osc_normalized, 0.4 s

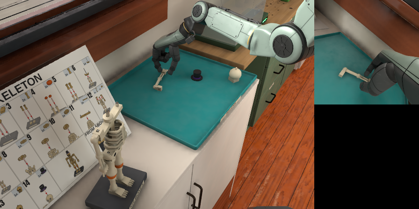R 639 -177 50, -1 7 -100, 100 9 0, 10, tips 20 35 149, 21 76 150, 8 53 89, -13 48 80. Camera 165 718 694, 38 -68 -63, -87 -49 0

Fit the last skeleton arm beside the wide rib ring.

[0.060, 0.153, -0.060, 0.000, 0.000, 0.000, 0.82, 0.000, 0.000, 0.000, 0.000, 0.000, 0.000, 0.000, 0.000, 0.000, 0.000, 0.000, 0.000]
